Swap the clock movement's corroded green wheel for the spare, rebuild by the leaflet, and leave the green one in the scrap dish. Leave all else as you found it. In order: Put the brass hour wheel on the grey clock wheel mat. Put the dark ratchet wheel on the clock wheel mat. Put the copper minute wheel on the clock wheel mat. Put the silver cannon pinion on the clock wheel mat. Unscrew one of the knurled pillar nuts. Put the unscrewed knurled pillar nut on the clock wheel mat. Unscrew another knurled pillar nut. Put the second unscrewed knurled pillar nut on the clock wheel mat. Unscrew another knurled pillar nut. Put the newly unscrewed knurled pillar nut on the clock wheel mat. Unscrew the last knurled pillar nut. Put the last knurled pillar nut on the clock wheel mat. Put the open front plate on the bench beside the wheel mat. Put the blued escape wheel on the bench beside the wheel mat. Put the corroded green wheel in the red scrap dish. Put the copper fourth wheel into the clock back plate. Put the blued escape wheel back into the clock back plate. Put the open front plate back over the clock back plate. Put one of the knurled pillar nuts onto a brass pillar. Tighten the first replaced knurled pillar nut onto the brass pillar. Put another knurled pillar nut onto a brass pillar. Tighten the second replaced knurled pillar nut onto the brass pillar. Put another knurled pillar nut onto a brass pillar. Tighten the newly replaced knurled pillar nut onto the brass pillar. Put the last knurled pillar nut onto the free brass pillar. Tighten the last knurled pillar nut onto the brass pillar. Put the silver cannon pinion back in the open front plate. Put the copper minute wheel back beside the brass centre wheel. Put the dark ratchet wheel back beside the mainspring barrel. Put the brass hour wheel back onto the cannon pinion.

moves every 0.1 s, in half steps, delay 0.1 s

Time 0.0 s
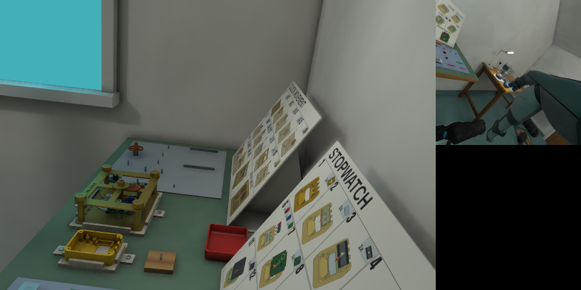C519 R346568327528588461543452423096t515488623i521606624m504606625e331452343

hold
B500500504
B501500513
B503500527
B504500540
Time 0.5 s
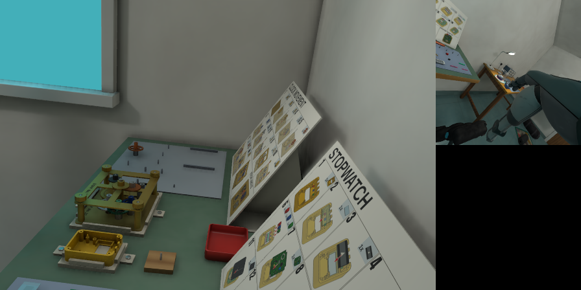C519 R348568329529588462545452425096t515488623i521606624m504606625e332452344

R503500500 B505500551
R501500502 B506500560
B507500568
B507500573
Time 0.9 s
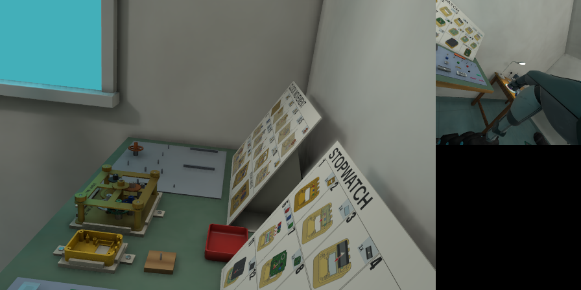C519 R364568341535588467557452433096t515488623i521606624m504606625e344452352

B507501574
B507501574
B507501571
B506500566
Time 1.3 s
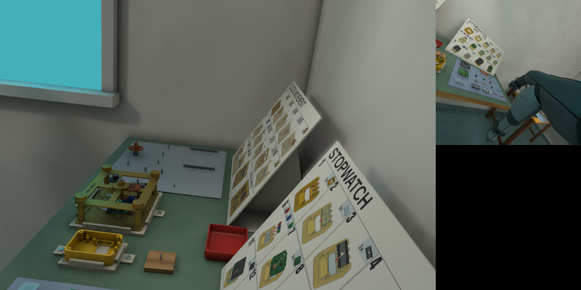C519 R381568361541588475571452448096t515488623i521606624m504606625e360452368

B506500558
B505500549
B504500537
B502500524
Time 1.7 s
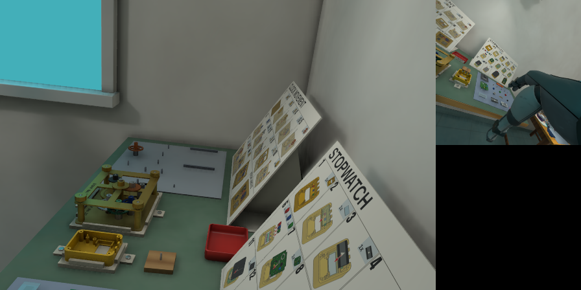C519 R391568378545588483578452460096t515488623i521606624m504606625e369452382

B501500511
R499500498 B506500509
B519500520
B533501536
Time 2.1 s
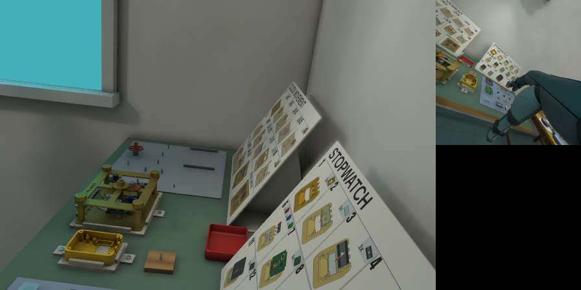C519 R394568383546588485580452464096t515488623i521606624m504606625e372452387

R508502504 B545502551
B553503559
B557503562
B556503561
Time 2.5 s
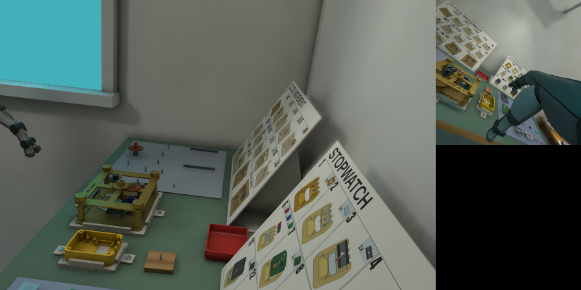C519 R418568406547588492585452477096t515488623i521606624m504606625e393452404

B550503555
B540502544
B527501528
R496498498 B512501512
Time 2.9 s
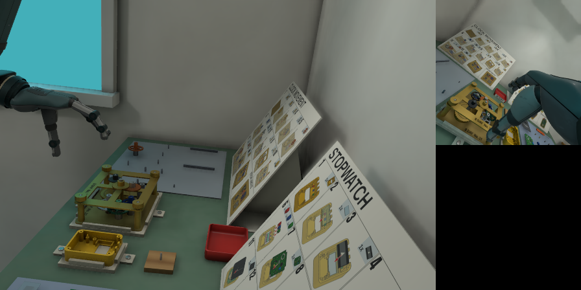C519 R437568432548588499587452490096t515488623i521606624m504606625e414452427

R496498495
hold
hold
hold
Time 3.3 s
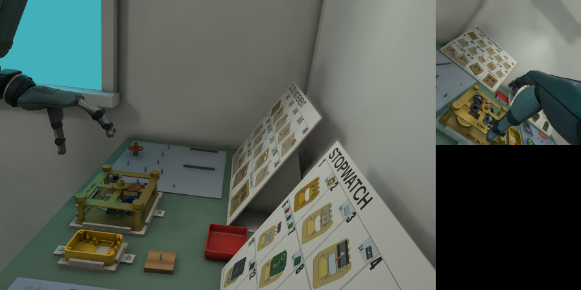C519 R438568433548588500587452491096t515488623i521606624m504606625e417452430

hold
hold
hold
Ri499500500m500495500
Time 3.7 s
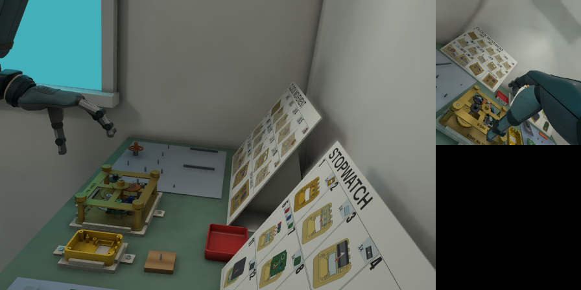C519 R438568433548588500587452491096t515488623i521606624m504606625e417452430

Ri497500500m500471496
Ri495500500m501446477
Ri495500500m502447460
Rm502468455
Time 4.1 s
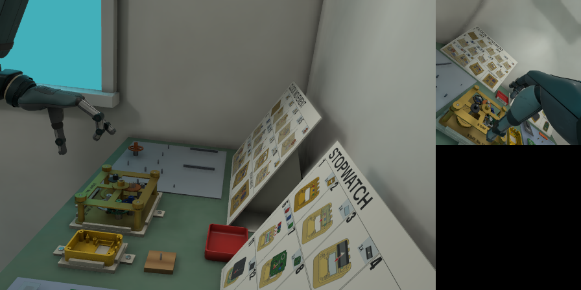C519 R438568433548588500587452491088t515488623i518605624m504576620e417452430

Rm501489470
hold
hold
hold
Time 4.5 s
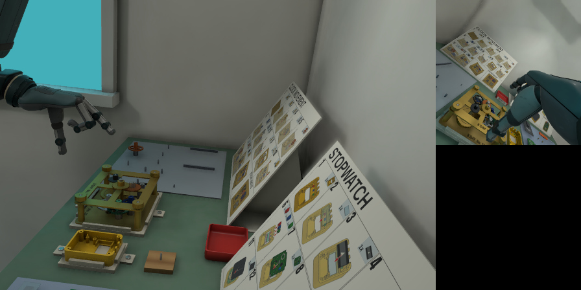C519 R438568433548588500587452491072t515488623i515605624m506544575e417452430

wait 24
Rt500501501i500498501
R504502499504502502500t500511502i500483502
R512504499507504507500t500512501
R519506499513506511500t500513501i500487500
R525508497518510514500t500509500i500491499
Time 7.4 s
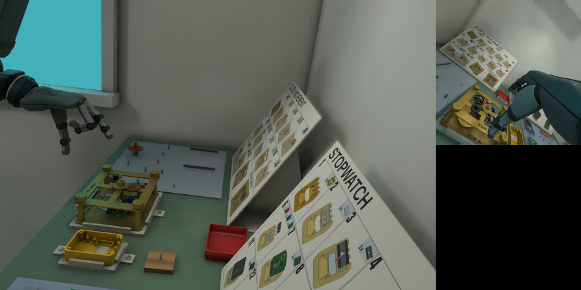C519 R439569433546589502588455488058t515495624i515591626m506544575e416451430

R530510498520512518500i500489500
R530512498521514519500t500503498i500488500
R532514497521514519500t500508499i500488500
R531516495520514520500t500511500i500488500
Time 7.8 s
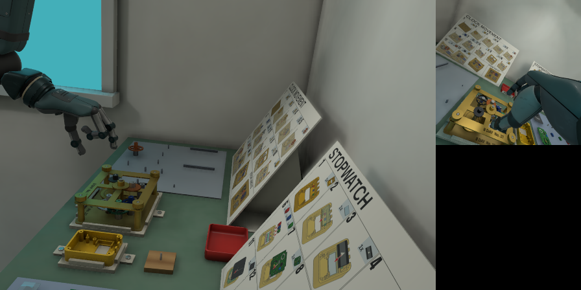C519 R445571433535593512592469475042t515504625i515579626m506544575e413445430

R531516495518514522500t500512500i500488500
R529518496518516522500t500511500i500495500
R528522495517516520500t500510500i500494500
R525524494513514518500t500510500i500497500
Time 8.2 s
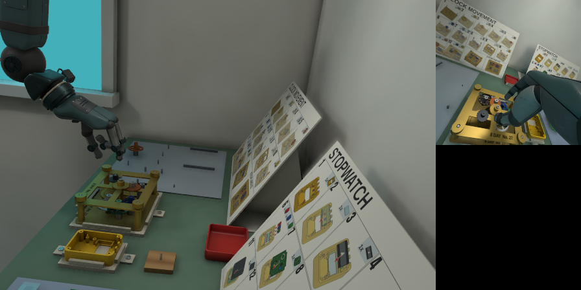C519 R451576433522595522591488461022t515517624i515566626m506544574e411442429

R523522494508510511500t500511500
R516520496506506505500t500502500i500495499m500500499
R509512499504504502500t500503500i500499500m501500500
Rt500502499i500498499
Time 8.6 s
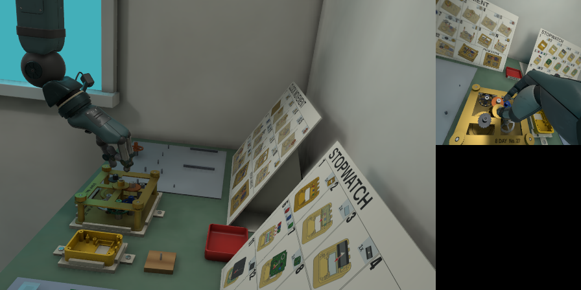C519 R456581433515595528588500453010t515528625i516562626m506544574e412444429

Rt500507498i500495498m500500498
R499500498t500503500i500501500m499500500
hold
Ri499504501m500500501
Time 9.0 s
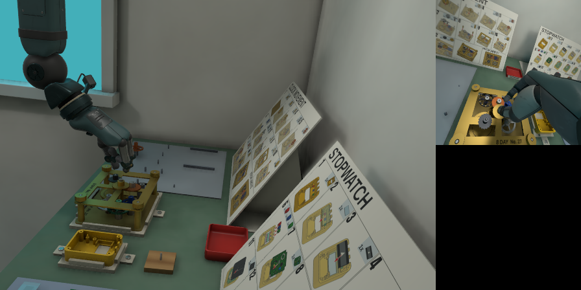C519 R456581432515595529588500453004t515532623i516558624m506544573e412445429

hold
hold
hold
R502518499
R502534499
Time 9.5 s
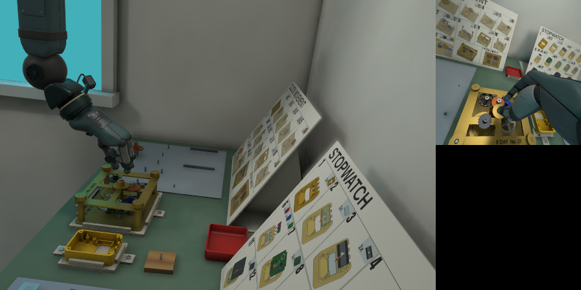C519 R456582432515595528588500453007t515531624i515562625m506544574e412445429

R502534499
R499526498
R499514498
R500506500500500500500
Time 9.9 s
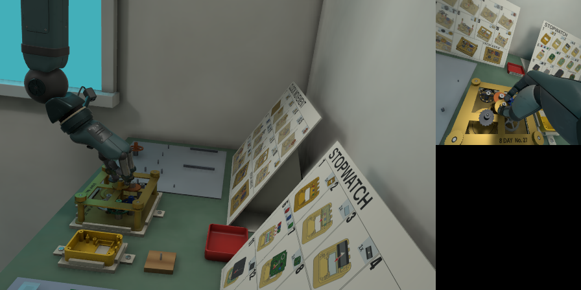C519 R456588432515595528588500453007t515531624i515562625m506544574e416451428

R500500500
Rt500506500i501496500
hold
hold
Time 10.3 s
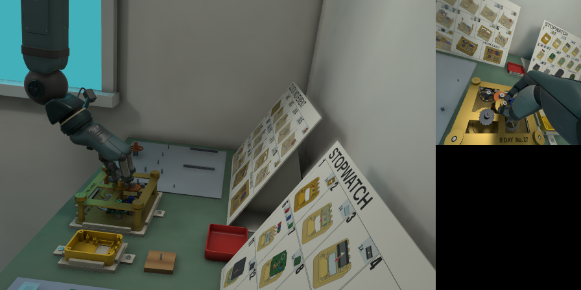C519 R456588432515595528588500453004t515533625i516561625m506544574e416452428

Rt500502499i500499499
Rt500506498i500495498m500500499
Rt501509497i501493498m500500497
hold
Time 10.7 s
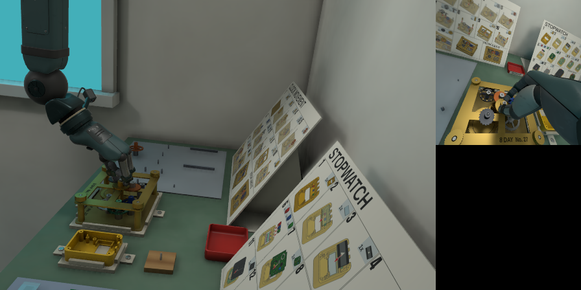C519 R456588432515595528588500453002t515534624i516559625m506544574e416452428

Rm500500497
Rm500500497
Rm500500497
Rm500500497
hold
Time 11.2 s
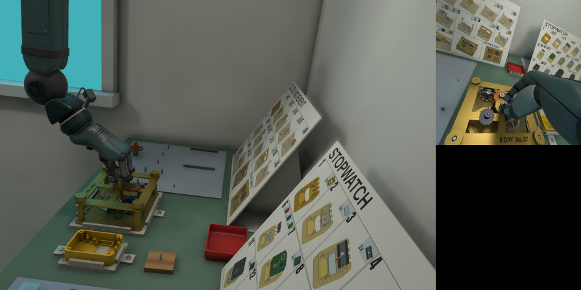C519 R456588432515595528588500453002t515535624i516559625m506544568e416452428

Rm500500497
hold
hold
Rm500500497
R502500499
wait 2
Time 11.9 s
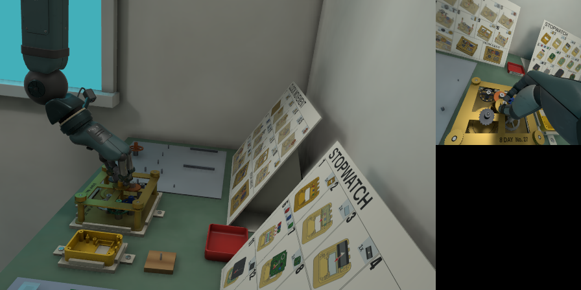C519 R456588432515595528588500453002t515535624i516559625m507544564e416452428

R503488500
R503478500
R500472500
R503468500
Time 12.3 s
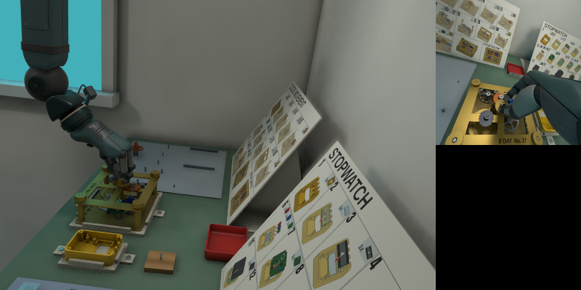C519 R457586432515595528588500453002t515534624i516559625m507544563e415450428

R510464510500498500500
R522462524500494500500
R543470546500488500500
R560482563500484500500
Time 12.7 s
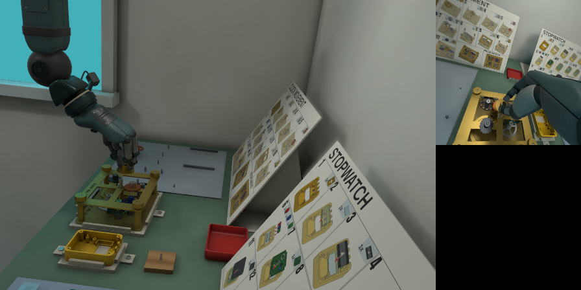C519 R459579434515595529589500454002t515535624i516559625m507544563e411443430

R569492571500484500500
R570498573500484500500
R570498573500486500500
R568498574500486500500
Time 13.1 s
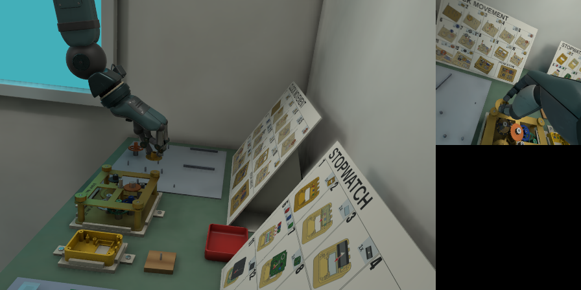C519 R473576449511595530594500466002t515535624i516559625m507544563e412444439

R568498574500486500500
R568502574502488499500
R570504573502488499500
R569512571502490499500
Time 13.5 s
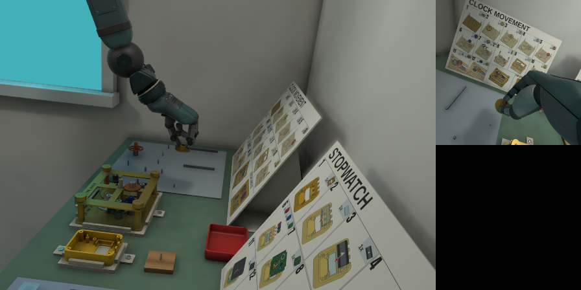C519 R488576465507595531597500475002t515535624i516559625m507544563e415450446

R560532563502492499500
R547554552500492500500
R529576531
R510586510500498497500
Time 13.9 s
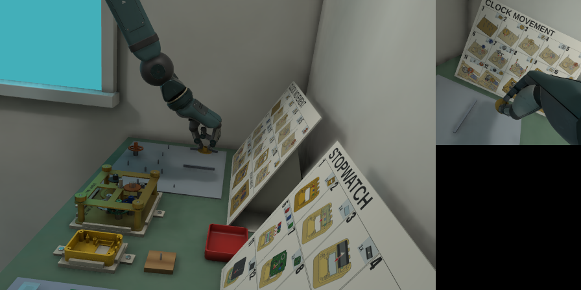C519 R501583479505595531598501482002t515535624i516559625m507544563e419463453

R500574500
R498556497
R498538497
R500524497t501506498i500495498m500501500
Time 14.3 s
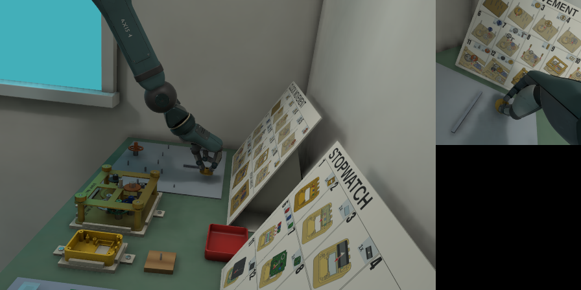C519 R502599481505595531599500483002t515535624i516559625m507544563e422477454

R500512497t500502500i500498500
Rt500499500i500501500m500499500
Rt500497500i500503500m500499500
hold
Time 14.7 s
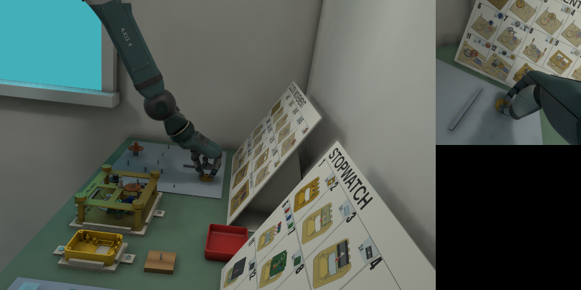C519 R502602481506595532599500483003t515534625i516560626m507545563e423480454

hold
Rt500499500m500500502
Rt500499500m500500507
Rm500500505
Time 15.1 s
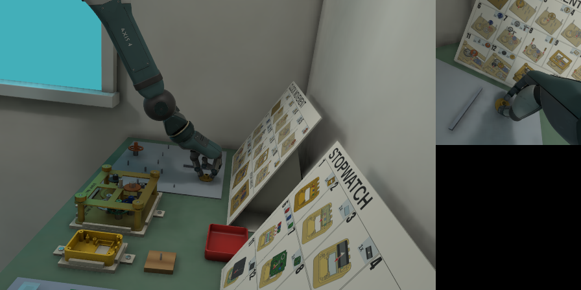C519 R502602480506595532599500483006t515532624i516563625m507544564e423480454

hold
Rm500500502
R500498500
R500488500m500500502
R499474498m499500502
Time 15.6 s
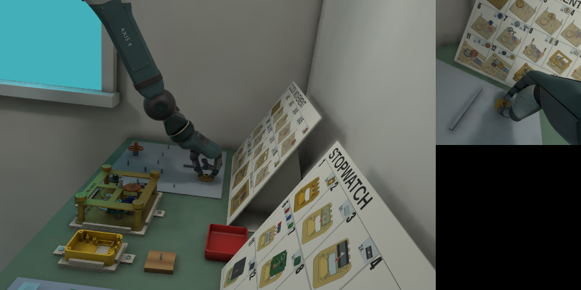C519 R502602481506595532599500483007t515531624i516563625m507543570e423480454

R496452498m499500502
R490436493498500501500t500497500i499502500m500500502
R470430479494496502500m500500502
R449436463490492500500m500500502
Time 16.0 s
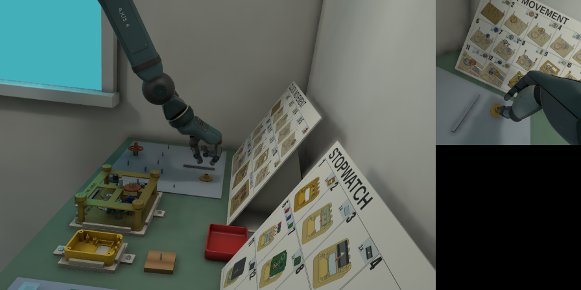C519 R501590479506595531599500483009t515530624i515564625m506543572e421471454

R433452452487490499500i500501500m500500502
R426472445486490501500
R423486442485490503500
R421492441485490503500
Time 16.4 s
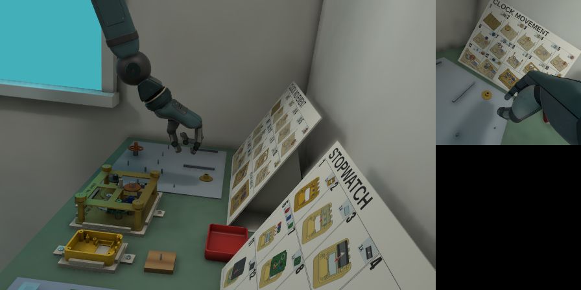C519 R486581467504598522599498490011t515528624i515565625m506543574e416454449

R420496440485490503500
R420500440485490503500
R420502440485492503500
R421502441485492503500
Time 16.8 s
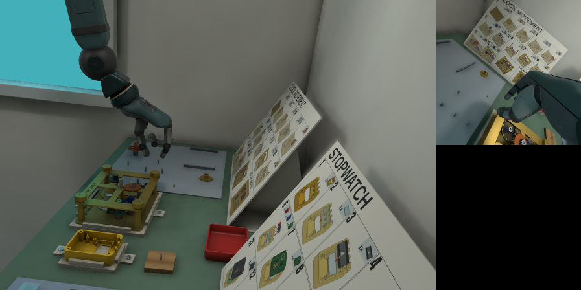C519 R468581454502599510600498497011t515528624i515565625m506543574e413446444

R427502444487494502500
R438506451490496503500
R459514468492496503500
R480520482
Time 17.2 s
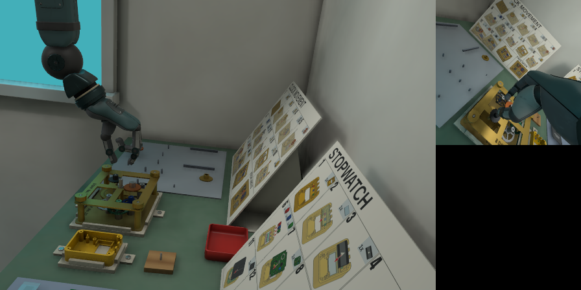C519 R454582443501600501600499501011t515528624i515565625m506543574e411442438

R494514492498500501500
R499506496
hold
hold
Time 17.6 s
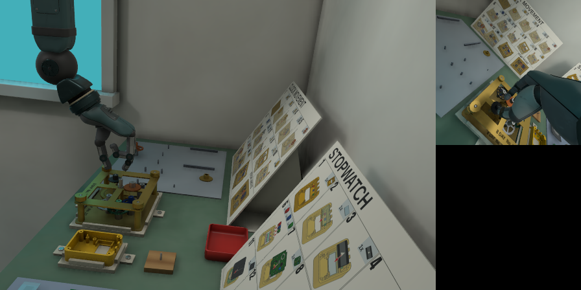C519 R452584441500600500600500502011t515528624i515565625m506543574e412444436

hold
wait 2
R500512500
R498524501
R498524501
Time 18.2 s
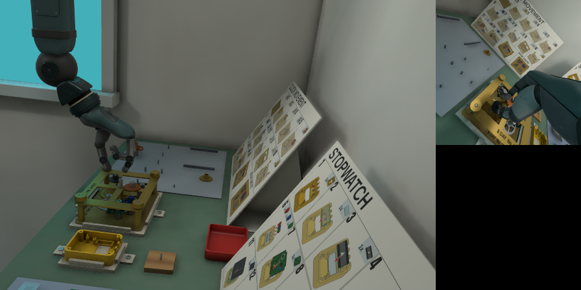C519 R452586441500600500600500502011t515528624i515565625m506543574e413445436

R500520500
R500512500
R500504500
hold
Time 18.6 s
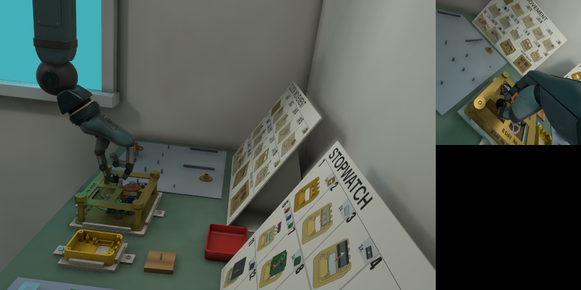C519 R452590441500600500600500502011t515528624i515565625m506543574e415449437

Rt500505500i500495500
hold
Ri500495500
Rt500504500i501495500
Rt500504500i501495500
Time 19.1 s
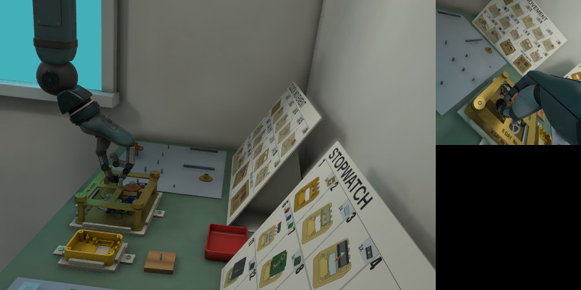C519 R452589441500600500600500502005t515532624i515561626m506543574e415449437

Rt500499500i501495500
Rt500501500i500497500
Rt500505498i500496498m500500499
Rt501511497i501493497m500500497
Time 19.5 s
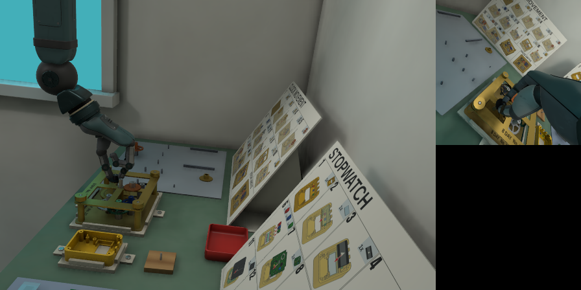C519 R452589441500600500600500502003t515532625i516557626m506543574e415449437

Rt501510497
Ri501493498m500500497
Rm500500497
Rm500500497
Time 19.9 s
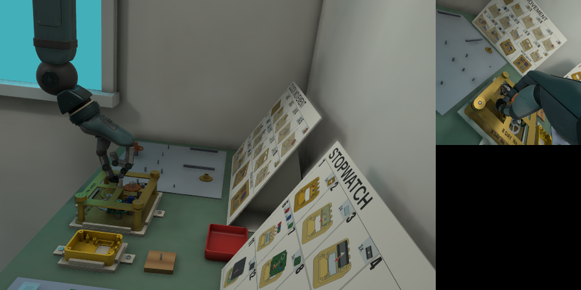C519 R452589441500600500600500502000t515535624i516557625m506543571e415449437

Rm500500497
hold
Rm500500497
hold
R500498500
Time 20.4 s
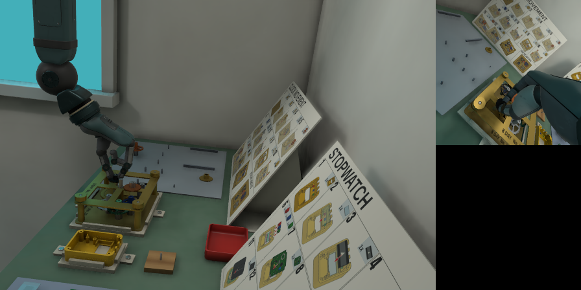C519 R452589441500600500600500502000t515535624i516557625m507544568e415449437

R500490500m500500497
R500482500
R500476500
R503472500m500501499
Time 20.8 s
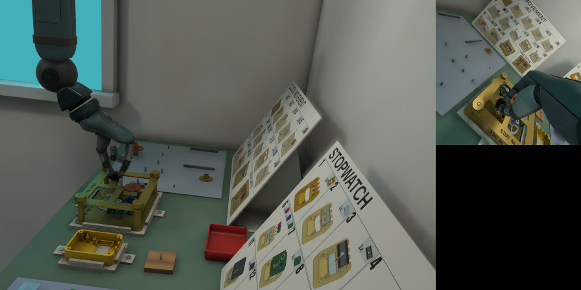C519 R452587441500600500600500502000t515535624i516557626m507544564e414447437

R515466507500498500500
R531462515500496500500
R556470526500494500500
R579482537500492500500
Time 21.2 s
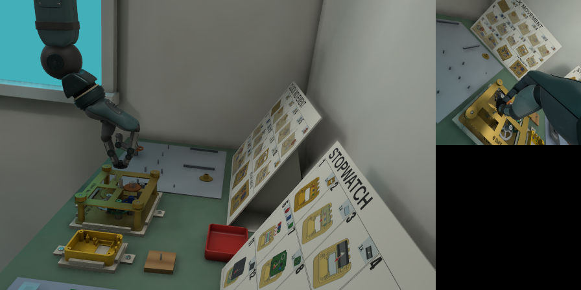C519 R455580443500600500600500503001t515535624i516557626m507545563e410441437

R589492542500492500500
R592498545500492500500
R592500545500492500500
R592500545500492500500
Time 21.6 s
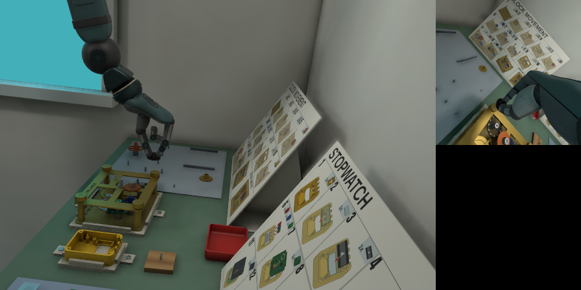C519 R474578451500600500600500509001t515535624i516557626m507545563e412444442

R592502545502494499500
R590508543502494499500
R584524541
R575544535500496497500
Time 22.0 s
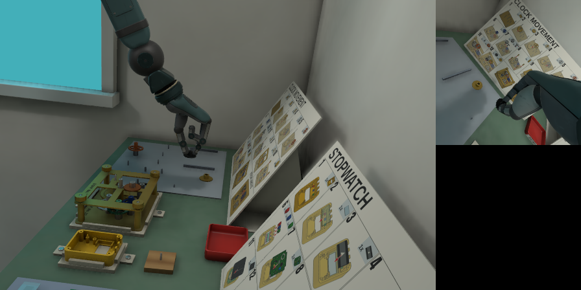C519 R494579461499600500599501514001t515535624i516557626m507545563e417454446

R546568523
R519584509
R504576502
R500560500
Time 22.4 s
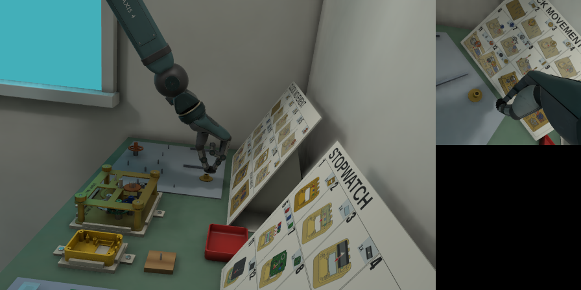C519 R505592466499600500599501516001t515535624i516557626m507545563e422471449

R497540500t500507498i502492497
R499524498t500505499i501494498
R499510498t500502500i500498500
Rt500499500i499501500
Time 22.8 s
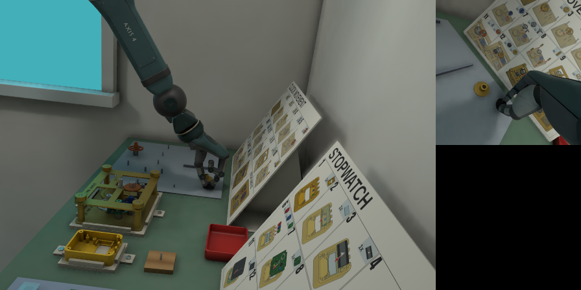C519 R505602467500600500599500516001t515535624i517556625m507545563e424480449

R500500500t500497500i499503500
Rt500495499i499505499
Rt500493500i499509500m500500502
Rt500496500i499506500m500499507
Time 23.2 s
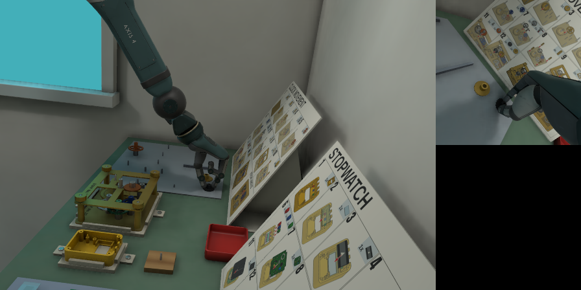C519 R505602466500600500599500516005t515532624i516559625m507545563e424480449

Rt500499500m500499505
Rm500498505
Rm500499504
hold
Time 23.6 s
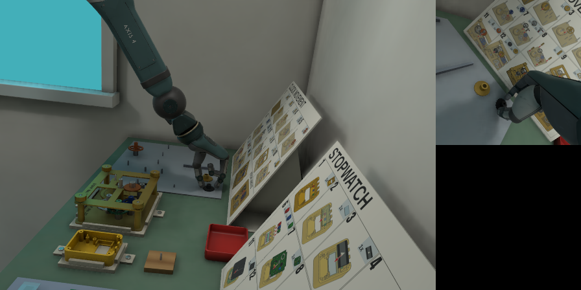C519 R505602466500600500599500516011t515528624i515566626m507543569e424480449

hold
R500488500m499500502
R500474500m499501502
R499456498
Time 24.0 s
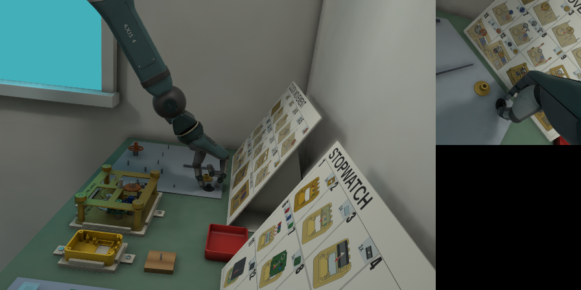C519 R505601466500600500599500516010t515529624i515566626m507542572e424479449

R492444496501502502500
R478434484503508500500
R463434470507514500500i500499500
R448448456512522499500t500503500i501495499
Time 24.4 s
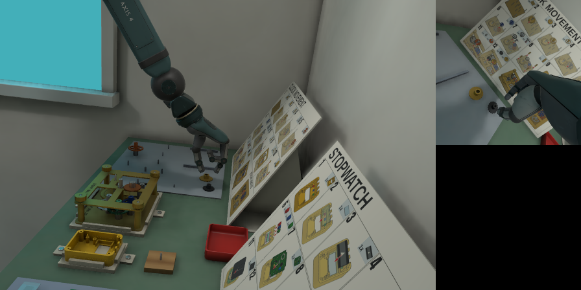C519 R503590465500600501599499514011t515529624i515566626m506543574e421467448

R437466447514528499500t500502501i500497500m500500501
R430482444516530501500t500502500i500496499m500501500
R429492443516530498500t500499500i500501500m500500501
R428498441516530498500t500501500i500501500
